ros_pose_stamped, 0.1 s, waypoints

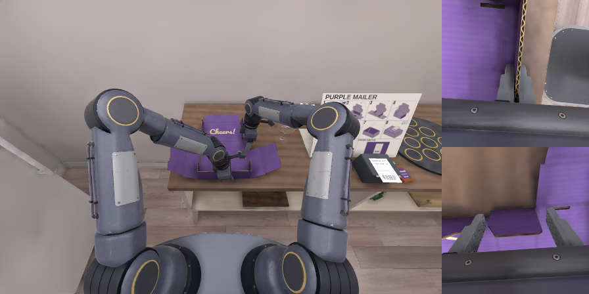R 601 -127 842, 0 5 -100, -100 -3 0, 80. L 418 -43 821, 3 -31 -95, -100 -3 -2, 3. Base. Head 0 52. Camera 47 0 1512, 61 0 -79, 0 -100 0
right_pose: {position: {x: 0.6009, y: -0.1270, z: 0.8422}, orientation: {x: -0.716, y: 0.698, z: 0.017, w: 0.019}}
right_gripper: {position: 0.0799}
left_pose: {position: {x: 0.4181, y: -0.0427, z: 0.8206}, orientation: {x: 0.707, y: -0.690, z: 0.118, w: 0.102}}
left_gripper: {position: 0.0027}
base: {forward: 0.0000, left: 0.0000, turn_left: 0.000}
head: {pan: 0.000, tilt: 0.908}

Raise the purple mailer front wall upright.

right_pose: {position: {x: 0.5916, y: -0.1258, z: 0.8418}, orientation: {x: -0.716, y: 0.697, z: 0.017, w: 0.019}}
left_pose: {position: {x: 0.4149, y: -0.0427, z: 0.8092}, orientation: {x: 0.708, y: -0.690, z: 0.108, w: 0.102}}
left_gripper: {position: 0.0000}
base: {forward: 0.0001, left: 0.0001, turn_left: 0.001}
head: {pan: -0.017, tilt: 0.908}
